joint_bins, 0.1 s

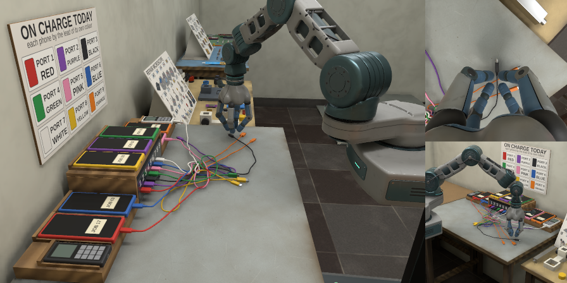R joints -25 77 50 82 0 49 136, 494 -294 48, 0 0 -100, -99 14 0, 20, tips 0 -19 158, 20 0 157, 0 20 157, -19 0 158. Torso joints 598. Base. Camera 433 862 530, 11 -90 -42, -99 -12 0

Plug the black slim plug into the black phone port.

131 125 133 124 128 127 128 32 128 128 128 128 128 128 128 128 128 128 128 128 128 128 128 128
